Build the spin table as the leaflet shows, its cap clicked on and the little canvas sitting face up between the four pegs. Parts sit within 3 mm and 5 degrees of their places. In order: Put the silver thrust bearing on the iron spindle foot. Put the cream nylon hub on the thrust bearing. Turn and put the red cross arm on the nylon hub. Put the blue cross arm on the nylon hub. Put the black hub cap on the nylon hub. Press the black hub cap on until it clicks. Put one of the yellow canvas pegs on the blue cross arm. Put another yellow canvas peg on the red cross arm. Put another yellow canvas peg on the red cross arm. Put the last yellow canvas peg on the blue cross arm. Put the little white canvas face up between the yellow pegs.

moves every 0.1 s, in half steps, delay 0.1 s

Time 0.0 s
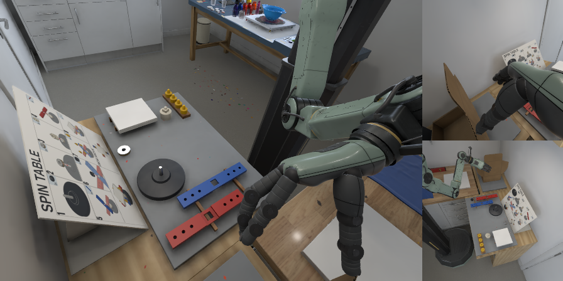C545 R536569272481570431403500526115t519487648i527625649m505626650r484626645e577589372

hold
B496500500
B487500500
B474500500
B463500500
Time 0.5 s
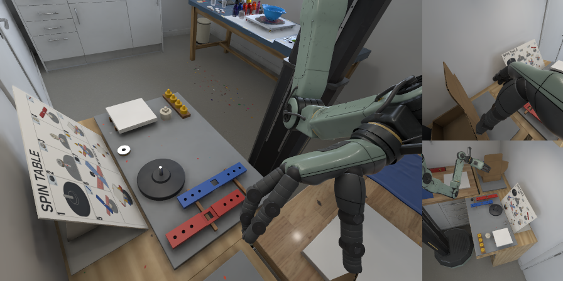C545 R539570275482570431403500526115t519487648i527625649m505626650r484626645e581589376

B455500500
B449500500
B447500500
B450500500
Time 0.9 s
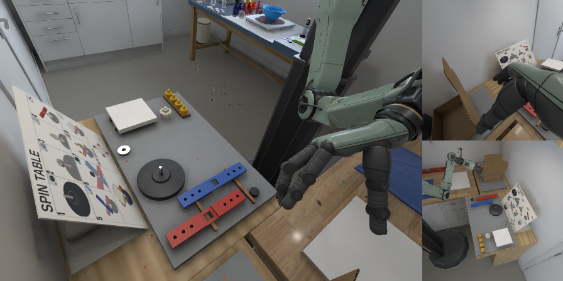C545 R558569289481570431403500526115t519487648i527625649m505626650r484626645e599589389

B456500500
B464500500
B475500500
B488500500
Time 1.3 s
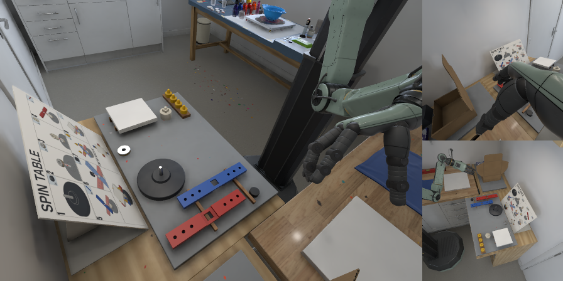C545 R571569300481569430403500526115t519487648i527625649m505626650r484626645e612589399

hold
hold
hold
hold
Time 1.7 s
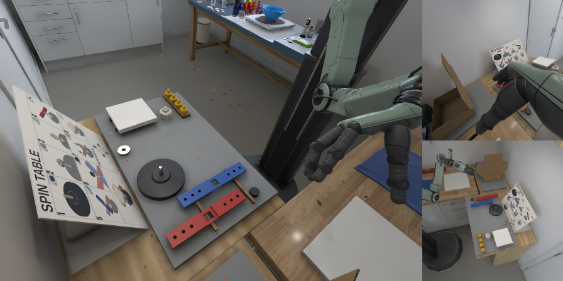C545 R571569299481570431403500526115t519487648i527625649m505626650r484626645e612589399

hold
hold
hold
hold
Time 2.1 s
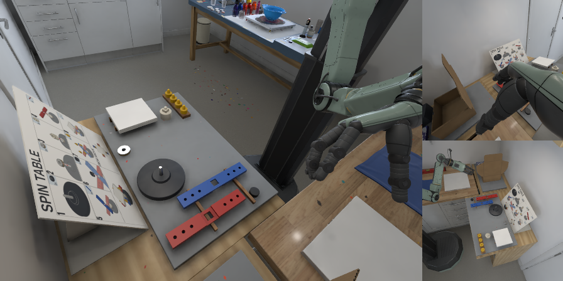C545 R571569300481569431403500526115t519487648i527625649m505626650r484626645e612589399

Ri499500500m500497500
Ri497500500m500477497r500485501
Ri495500500m501444479r500454492
Ri494500499m502435451r502428461
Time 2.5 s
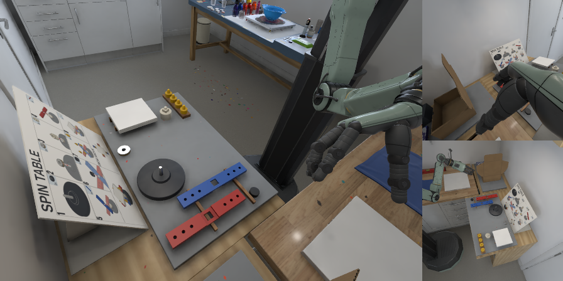C545 R571569300481570431403500526105t519487648i524625649m505598645r484606646e612589399

Rm502455447r503441441
Rm502483463r503471449
hold
Rm500499495r500499492
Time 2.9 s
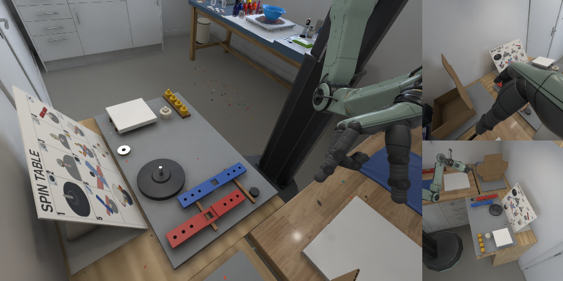C545 R571569299481570431403500526080t520487647i520620650m508553591r487548585e612589399

Rt500501500i499501500r500501494
R486506507t500504501i499497500m500500499r500501496
R468516519503502499500t500507501i499494500
R450524531505504498500t500509501i500491500
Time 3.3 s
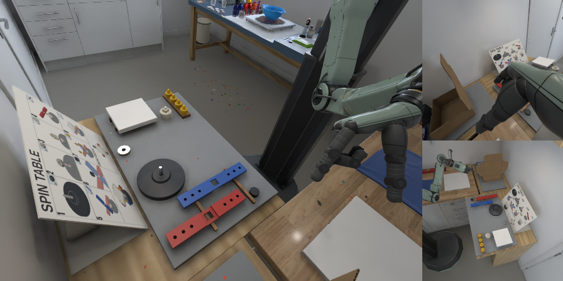C545 R568571301481570431404500527075t520491648i519616650m508552590r487548580e611590401

R439530537505504498500t500510501i500491500
R430536542505504498500t500511500i500490500
R425536544506506496500t500511500i500490497
R423538547508506497500t500510500i500489492
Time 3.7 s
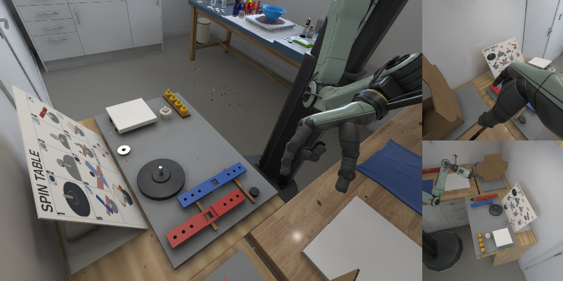C545 R552579311481574435405501530054t520505649i519603650m508552590r487548580e605593408

R423538547507506499500t500508497i501491489
R421540547507506499500t500509490i500496492
R421540547508506497500t501510484i501497492
R424538546508506497500t501509496i500496499m500500499r500500499
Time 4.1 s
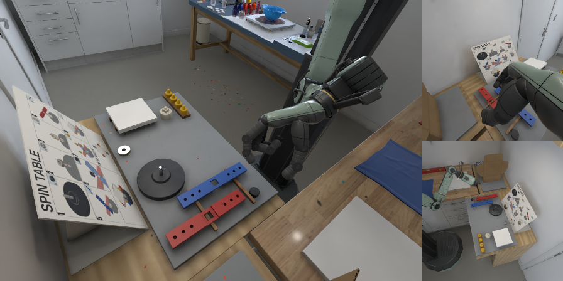C545 R535588321480578440406502534037t521517640i520594638m508552590r487548580e599595415

R424538546507506499500t499497504i500499498m500500501
R421538547507506499500t500499500i500500498m500500501
R423538547508506497500t500503495i500498499m500500499
R424538546507506499500t500515492i501489499m500500496r500500497
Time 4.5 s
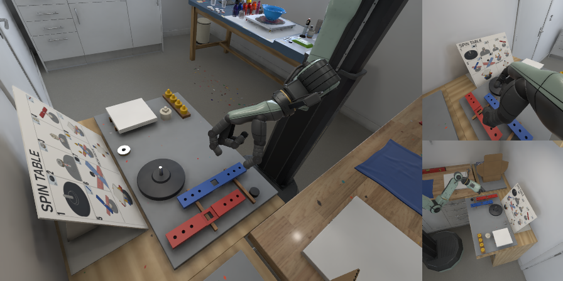C545 R517597332480581446407502537034t521520638i521592635m508553590r487548579e594596420

R422540545507506499500t499499497i500501499m500500499r500500501
R421538547507506499500t500498500i500501499m500500501r500500501
R421538547505506498500t501503500i501496498m500500499r500500499
R422538545505506498500t501498498i500503500m500500501r500500501
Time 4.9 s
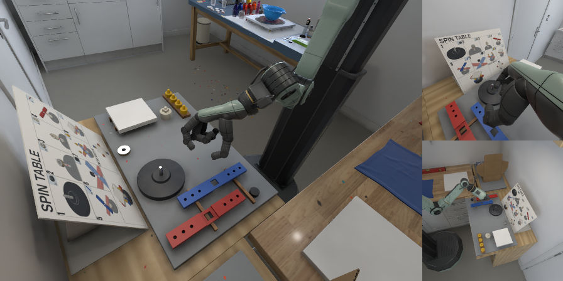C545 R500606343480584450409502541028t521523636i521588635m508553588r487548579e589596423

R424538546507506499500r500500501
R424538546508506497500
R422538545508506497500
R422538545507506499500
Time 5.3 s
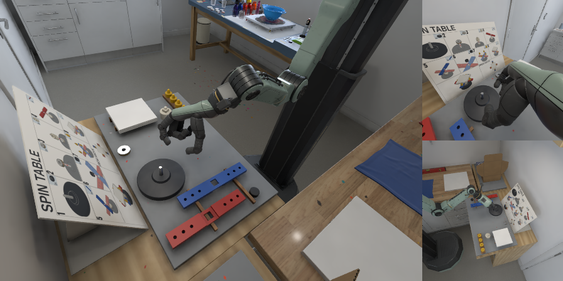C545 R482615353480588456410502545033t521521633i521592635m508552589r487548580e582594423

R421538547507506499500
R421538547507506499500
R422538545509506499500
R423538543509506499500
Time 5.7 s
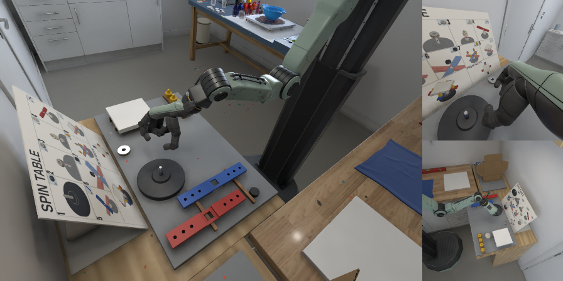C545 R465624364481590462412502548033t521521633i521592635m508552589r487548580e573591423

R425536544507506499500
R433530539504506500500
R445526533504504500500
R459520524504504500500
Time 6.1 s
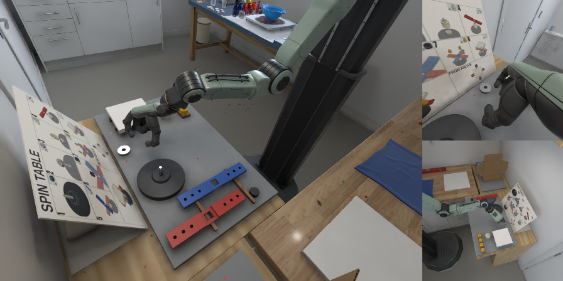C545 R450632373481592466414501551033t521521633i521593635m508552589r487548580e563586423

R472512514
R484506506502502501500
R495502502
hold
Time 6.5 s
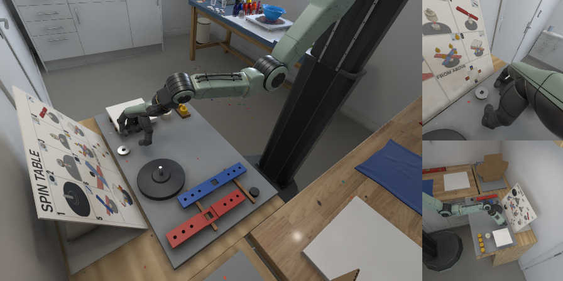C545 R446634375481593468415501552033t521521633i521593635m508552589r487548580e560584423

hold
R491508492
R478518484502500501500
R474526480
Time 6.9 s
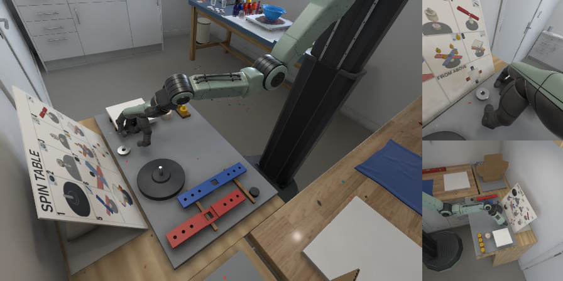C545 R444635374481593468415500552033t521521633i521593635m508552589r487548580e559583422

R472528479
R479526482499500502500
R488522488
R494518493
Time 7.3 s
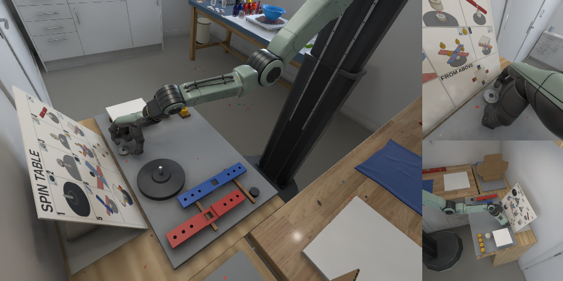C545 R439642370480593468415500552033t521521633i521593635m508552589r487548580e552576417

R498510495
R499504497
R500502500
hold
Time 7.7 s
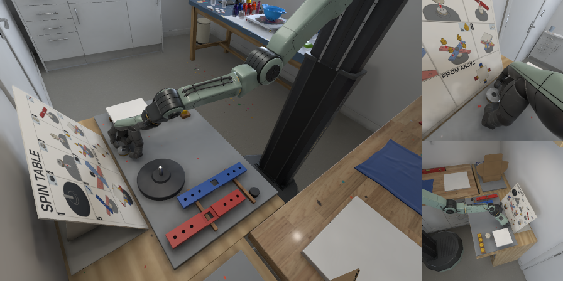C545 R438643369480593468415500552033t521521633i521593635m508552589r487548580e551575417

hold
Rt500502496i500498497
Rt501505495i501495495
Rt501508496i501492496
Rt501510499i502491499
Rt500508500i500499500
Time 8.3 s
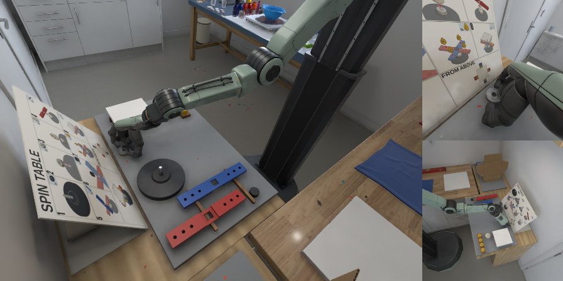C545 R438643369480593468415499552024t522527629i522586630m508552589r487548580e551575417

Ri500503500
Rt499494501i500497499
Rt500495500i501492498m500500497r500500497
Rt500499500i501490498m500500496r500500496
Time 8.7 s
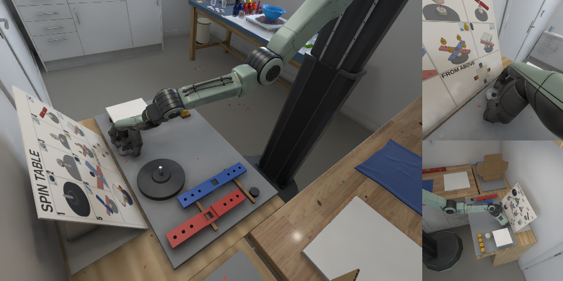C545 R438643369480593468415499552021t522529630i523585630m508552589r487548580e551575417

Rt501506497i501491498
R500498500t501508497i501492498m500500496r500500496
R500488500i501491498m500500496
R501476498m500500496r500500497
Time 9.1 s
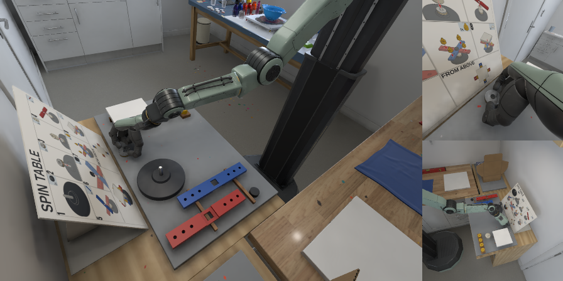C545 R438643369480593468415500552021t522527630i523581631m508553585r487548575e551575417

R507462494500498500500i502490496m500500496r500501497
R518450488500496500500m500500496r500501497
R531440478500492500500
R542438468500490500500m500501497r500501497
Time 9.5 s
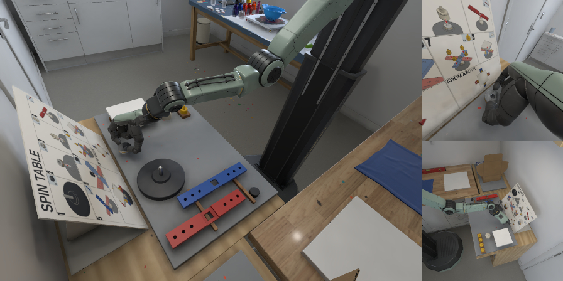C545 R440635368480593468414499551021t523527630i523582631m508553579r487549571e554578417

R551442461500490500500
R558452457501490498500
R566472452501488498500m500501499r500502499
R572492448500488500500
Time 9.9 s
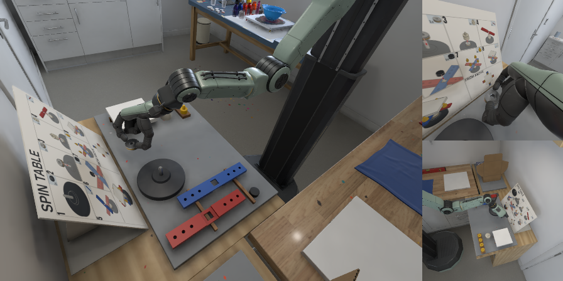C545 R453622359483593467410499544021t523527630i523582631m508554576r487550568e563583416

R571504450500490500500
R566508452500490500500
R555512458501492498500
R545512467499494497500
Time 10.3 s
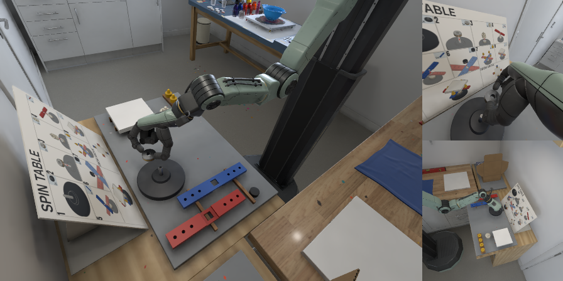C545 R468623348485593466407499537022t523527630i523582631m508554576r487552568e571587415

R532510477498494499500
R519506486500496500500
R509500493
hold
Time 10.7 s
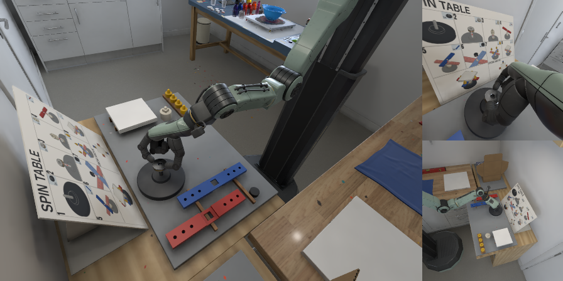C545 R474624343486593465406499534022t523527630i523582631m508554576r487552568e574588415

R500500500
hold
hold
R499498502503500497500
R499498502509500495500
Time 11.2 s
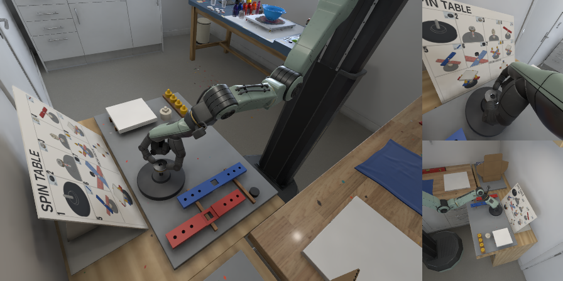C545 R475625343487593466406499534022t523527630i523582631m508554576r487552568e573588414

R497498501511500494500
R496498500514500493500
R496498500514500493500
R497498501511500496500t499506497i502489495
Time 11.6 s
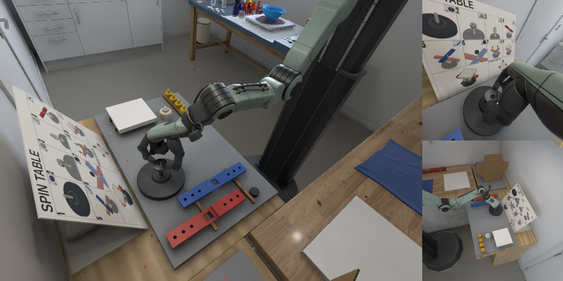C545 R474624344492596474406501534022t523527630i523582631m508554576r487552568e570584410

hold
hold
R502498501497500501500
R502498501494500504500
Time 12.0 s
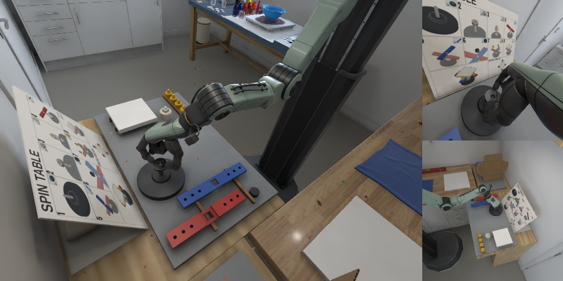C545 R474624344493597477406501534022t522527630i523581631m508554576r487552568e569584410

R499500502489500504500
R501500503487500505500
R501500503489500506500
R501498503491500505500
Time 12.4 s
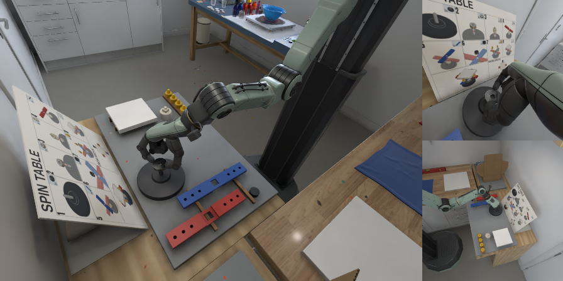C545 R474624344489595470406500534022t522527630i523581631m508554576r487552568e572587414

hold
hold
hold
R499502497
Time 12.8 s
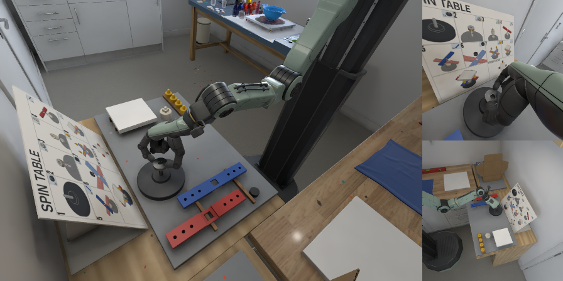C545 R474624344488594467406500534022t522527630i523581631m508554576r487552568e573588415

hold
R500504500
R500508500
R500510500
